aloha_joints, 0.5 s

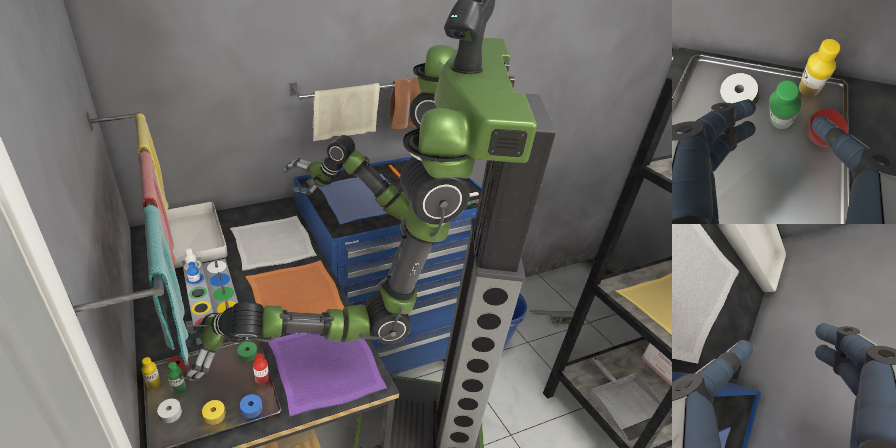R joints 16 -6 134 2 -100 -3, 538 -338 231, 91 -19 -37, 37 -8 93, 60, tips 0 -39 146, 12 38 147, -12 38 147. L joints 18 6 97 34 -55 83, 649 381 85, 58 40 -71, 57 -82 1, 54, tips 0 36 146, 12 -35 147, -12 -35 147. Torso joints 713. Base. Camera 134 1126 1104, 14 -81 -58, -99 -17 0
[0.313, 0.098, 1.693, 0.597, -0.960, 1.441, 0.43, 0.000, 0.036, 0.146, 0.012, -0.035, 0.147, -0.012, -0.035, 0.147, 0.280, -0.105, 2.345, 0.037, -1.751, -0.051, 0.48, 0.000, -0.039, 0.146, 0.012, 0.038, 0.147, -0.012, 0.038, 0.147, 0.713, 0.000, 0.000, 0.000]

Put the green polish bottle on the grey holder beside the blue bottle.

[0.310, 0.100, 1.685, 0.598, -0.954, 1.439, 0.43, 0.000, 0.036, 0.145, 0.012, -0.034, 0.147, -0.012, -0.035, 0.146, 0.280, -0.105, 2.345, 0.037, -1.751, -0.050, 0.47, 0.000, -0.039, 0.146, 0.012, 0.038, 0.147, -0.012, 0.038, 0.147, 0.713, 0.000, 0.000, 0.000]
